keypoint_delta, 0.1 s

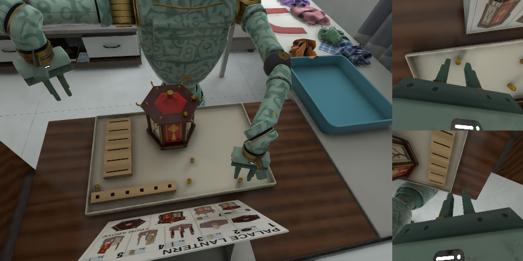R -350 454 445, 1 100 0, -76 0 -65, 20. L 211 674 309, -1 99 -16, -99 1 16, 34. Base. Camera 721, 6 80 59, 100 -7 0

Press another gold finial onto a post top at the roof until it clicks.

R500500500 L498516497 B500500500
